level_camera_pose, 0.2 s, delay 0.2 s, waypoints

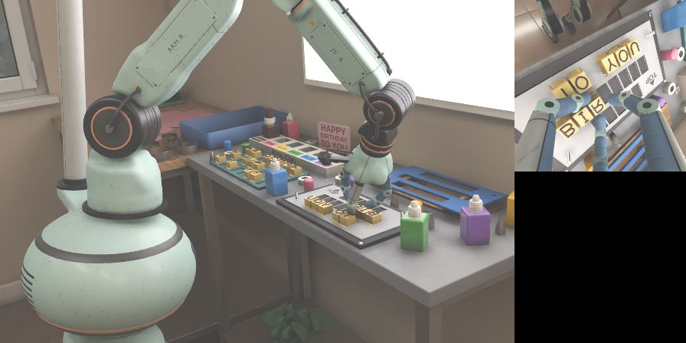R 167 434 1053, -19 89 41, 51 -26 82, 33, tips 0 -24 146, 19 11 145, -23 14 147. Base. Camera 471, -3 31 95, 100 9 0
R542609513481589541551474582033t500500500i500500500m500500500 B500500500

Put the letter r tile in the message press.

R542609513481590539551474582039t500495501i504502501
